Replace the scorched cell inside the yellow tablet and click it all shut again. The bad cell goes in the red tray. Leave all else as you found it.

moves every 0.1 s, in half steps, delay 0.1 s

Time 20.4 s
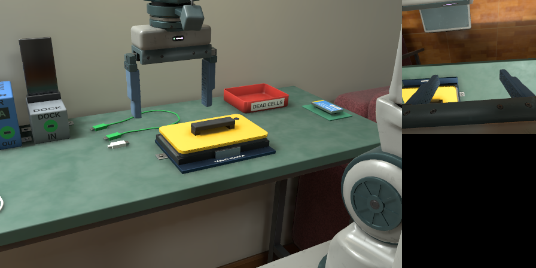C524 R488557403500600499411500455110e559470359

hold
B505500500
B517500500
B529500500
B533500500
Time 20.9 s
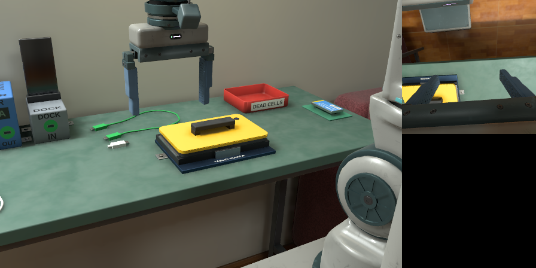C524 R486557407500600500411500454110e558470362

B524500500
hold
hold
hold
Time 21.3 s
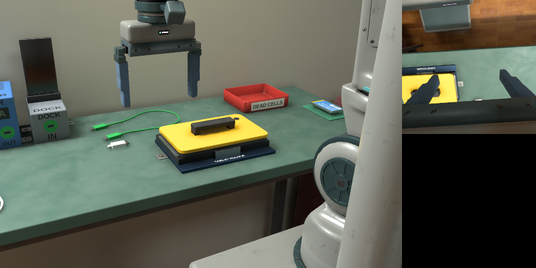C524 R482557415501600499411500455110e553470371

hold
hold
hold
R509504516500484500460
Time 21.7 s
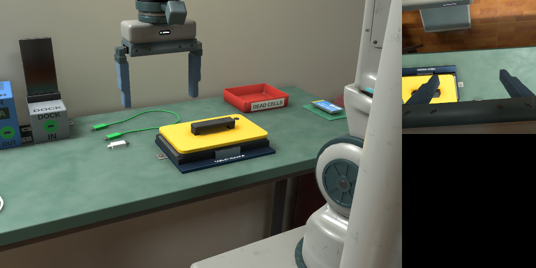C524 R483557414500600499411500454110e554470371

R519510536500466500460
R531516559500446500460
R539522577500430500478
R544524589500418500500
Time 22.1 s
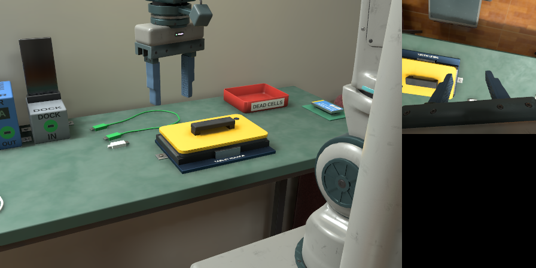C524 R488560424500600499429500429047e553470372

R546524594502412501500
R548526595502410501500
R549526593503412499500
R544524587503416499500
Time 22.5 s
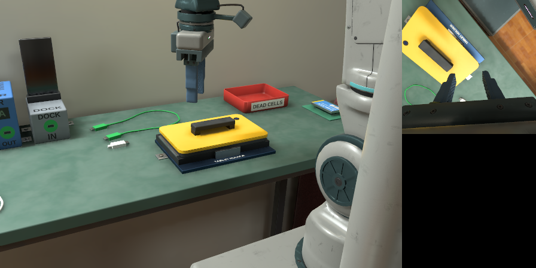C524 R498566444500600499487499401047e550470381

R541522579502424501500
R532516562500442500500
R520510541503460499500
R511506518503480499500
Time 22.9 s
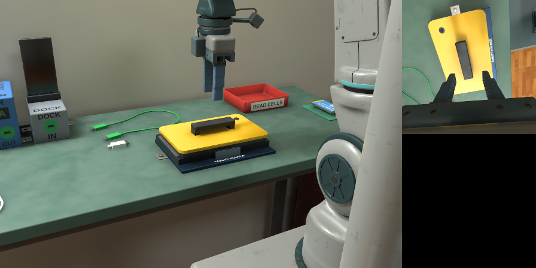C524 R506570459500600499536499407047e547472391

hold
R500500500500500500500
hold
R500502500
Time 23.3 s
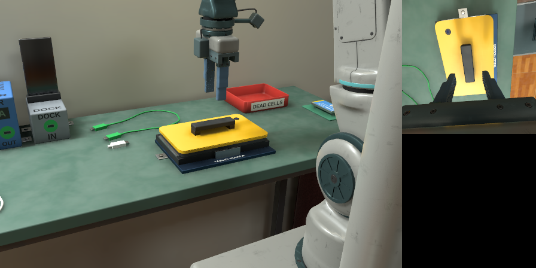C524 R507570460500600500541500409047e547472392

R499518502500498500500
R497540501
R497558501500498500500
R497564501500496500500
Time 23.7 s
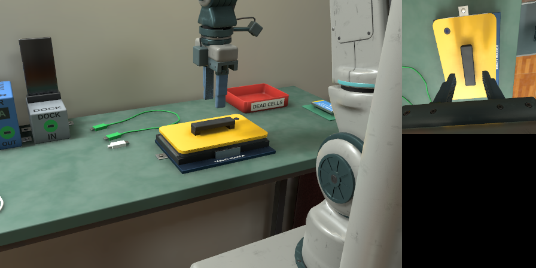C524 R507576461500600500542500409047e546473394

R497558501
R498546499
R500532500
R500522500
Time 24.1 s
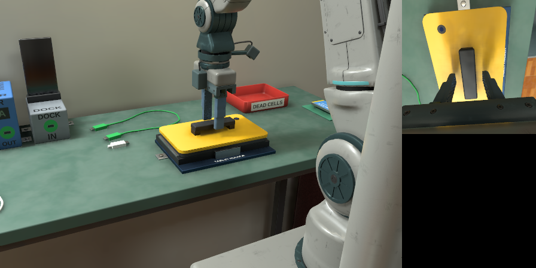C524 R506588461500600500543500410047e543475400

hold
hold
R500500500500500500460
R500500500500500500460
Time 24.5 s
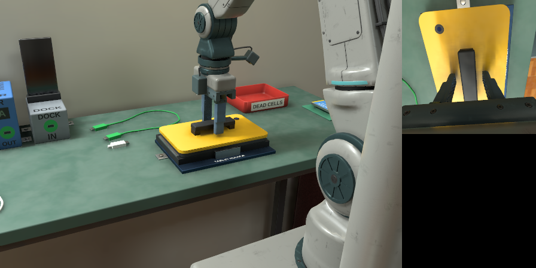C524 R506590461500600500543500410047e542476402

R500500500500500500460
R500498500500500500490
R500498500500500500490
R500498500500500500490
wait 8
R500486500
R500472500
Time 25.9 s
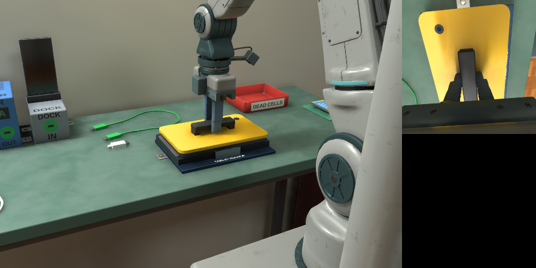C524 R506590461500600500543500410025e542476402

R494454494
R480448485
R447462463
R418484444
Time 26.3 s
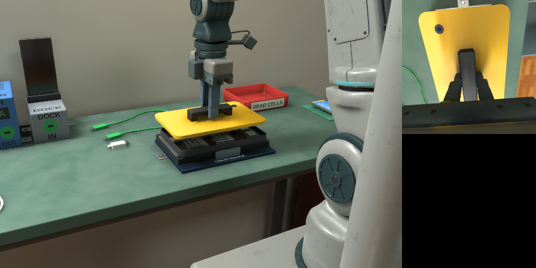C524 R503580458500600500543500410025e544474397

R402496435
R401498432
R400500434
R400500434
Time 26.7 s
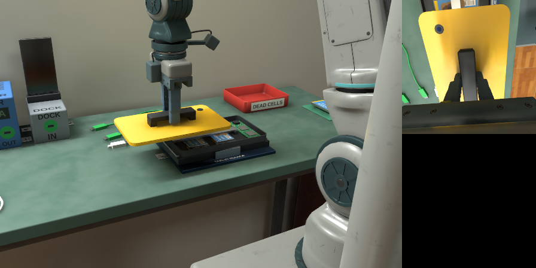C524 R482579445501600500543500410025e539474395

R399498432
R402502433
R411516440
R424534449
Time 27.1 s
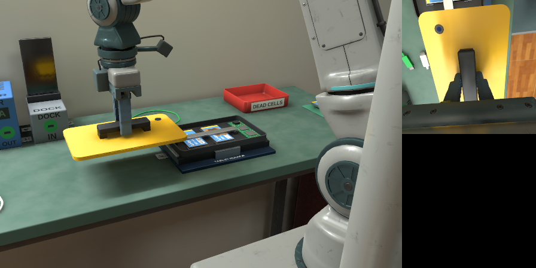C524 R460580430501600500543500410025e530477396

R453554469
R480566489
R498562499
R502546501
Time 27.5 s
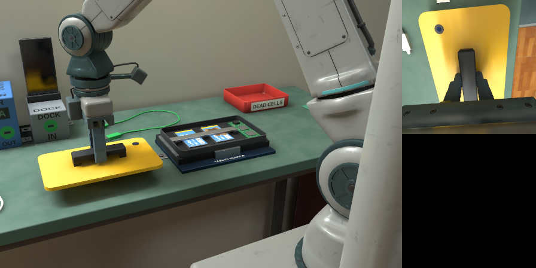C524 R451592425501600500543500410025e519482399

R502532501
R500520500
R500510500
hold
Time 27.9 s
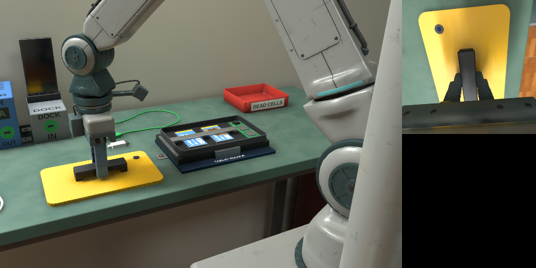C524 R451598425500600500543500410025e516484402

hold
R502500501499500502523
hold
hold
hold
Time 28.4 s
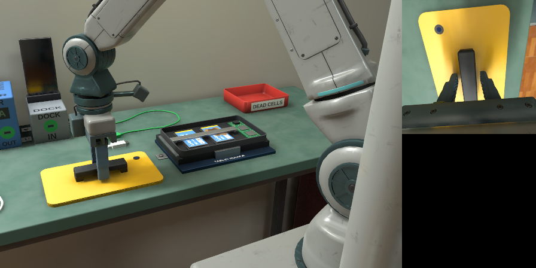C524 R451598425500600500543500410048e516484402

R500490500
R500474500
R504450501
R509428505
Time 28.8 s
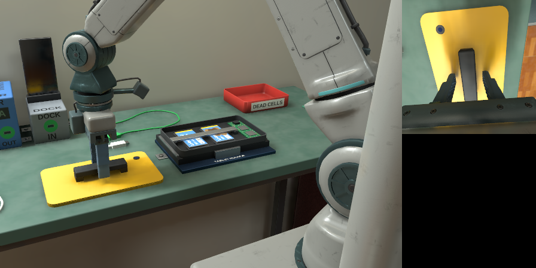C524 R451596425500600500543500410048e517483401

R526424517
R550436534
R572456550501500498488
R586478559
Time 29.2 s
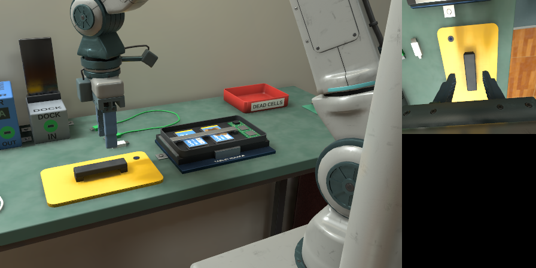C524 R457581429499600500543500410048e527478397

R591490563
R593492563
R593492563
R593494563
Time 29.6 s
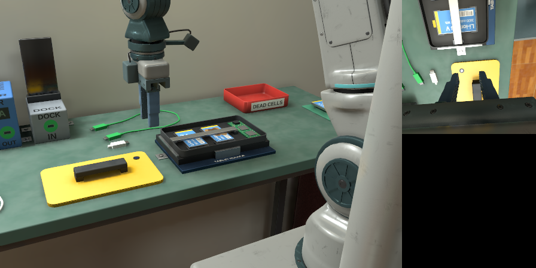C524 R477577442500600500544500410036e537475395

R588494559
R581494555
R565494543
R547496531
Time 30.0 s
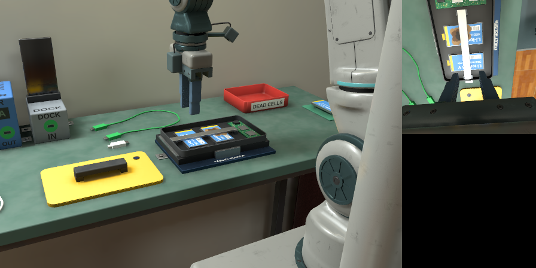C524 R496576454500600500544500410036e543473394

R526498517
hold
R501500503
hold
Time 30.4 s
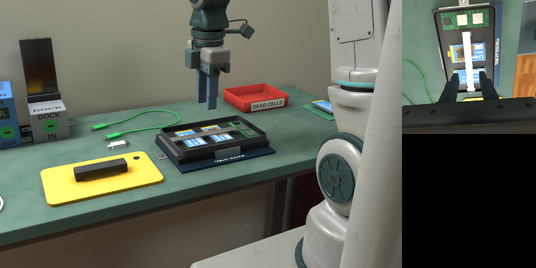C524 R502575459500600500544500410036e545473395

hold
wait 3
R500502500
hold
hold
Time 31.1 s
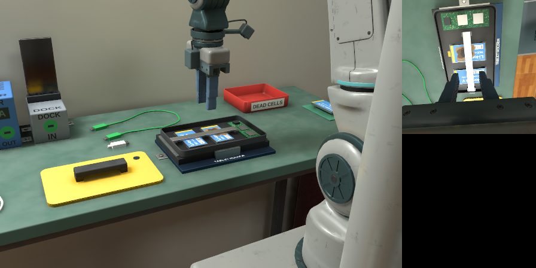C524 R502576459500600500544500410036e545473395

hold
R498516499
R497534497
R495552496
R494558498
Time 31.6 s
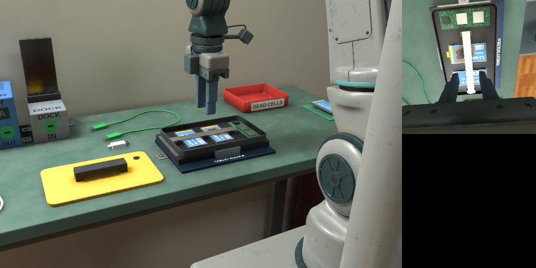C524 R502579459500600500544500410036e544474397

R496552499
R498538499
R500522500
R500512500
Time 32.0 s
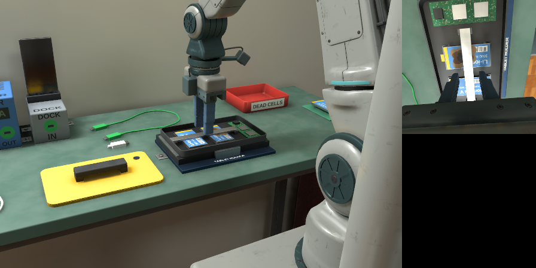C524 R501590458500600500544500410036e541476402

R500508500
R500506500
R500504500
hold
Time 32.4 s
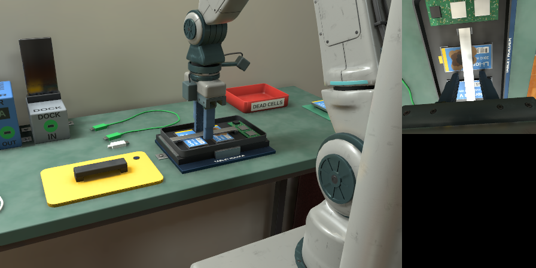C524 R501593458500600500543500410036e540477404

hold
R500500500500500500464
hold
hold
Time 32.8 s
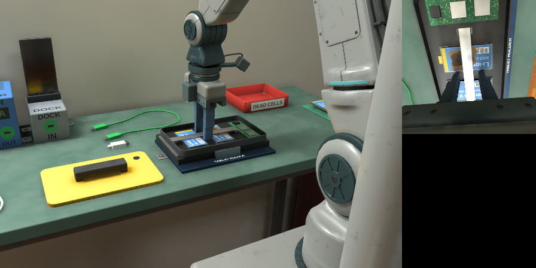C524 R501593458500600500543500410018e540477404

hold
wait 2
R500488500
R502474501
R508456503
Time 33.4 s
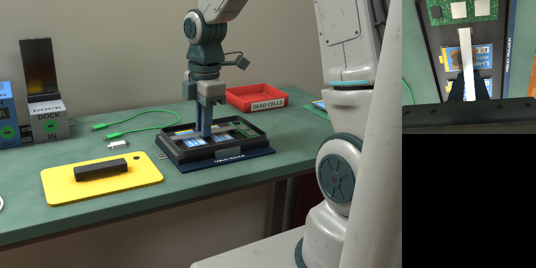C524 R501591458500600500543500410017e540476403

R521450507
R556462521
R590482535
R606494543
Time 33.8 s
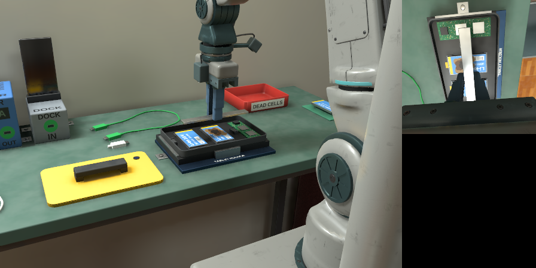C524 R510583461500600500544500410017e545474398

R610498544
R610500544
R610500544
R610500544
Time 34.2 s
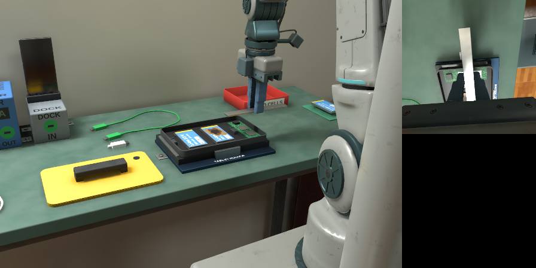C524 R534582471499600500544500410017e551474399

R608502543
R597518537
R580536532501500498500
R549556519
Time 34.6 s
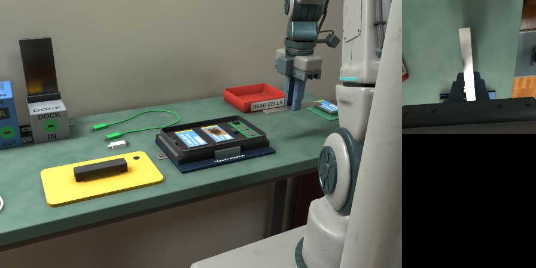C524 R556585479499600500543500410017e556476405

R518566508
R501560503
R498546499
R498530499
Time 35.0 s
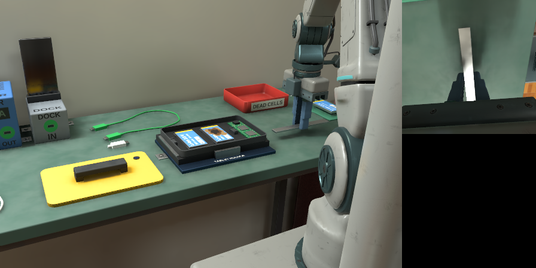C524 R560598481500600500543500410017e557480415

R498520499
hold
R500504500
R500502500
hold
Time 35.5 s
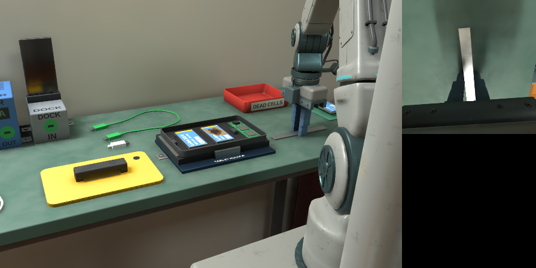C524 R560601481500600500543500410017e557481417

R500502500500500500519
hold
hold
hold
